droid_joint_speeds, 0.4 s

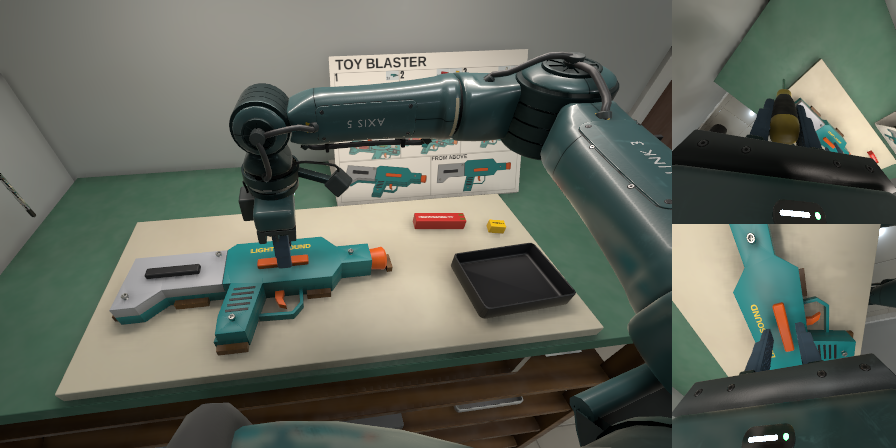R joints 94 25 -95 98 -87 87 -5, 448 -60 94, 0 0 -100, -98 21 0, 32. L joints 114 28 -97 47 103 -107 40, 586 277 300, 0 0 -100, 35 -94 0, 29. Torso joints 346. Base. Head -19 43. Camera 108 -27 459, 69 -24 -68, -33 -95 0

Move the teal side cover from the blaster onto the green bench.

[-0.06, -0.01, -0.03, -0.02, -0.05, -0.05, -0.01, 0.71, 0.00, 0.00, 0.00, 0.00, 0.00, 0.00, 0.00, 1.00, 0.000, 0.000, 0.000, 0.000, 0.00, 0.00]
